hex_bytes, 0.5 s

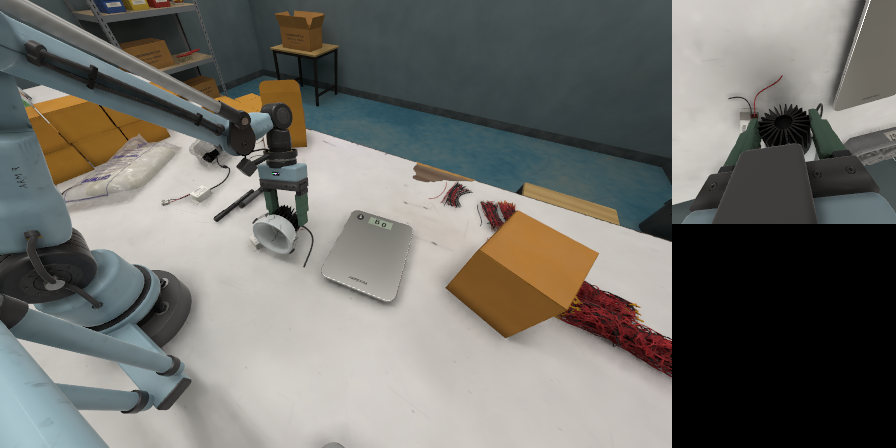R -113 392 356, 2 91 -41, 92 -17 -34, 68. Camera 463, 0 76 65, 100 0 0

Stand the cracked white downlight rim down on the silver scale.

7B19666D569BA59BB561C
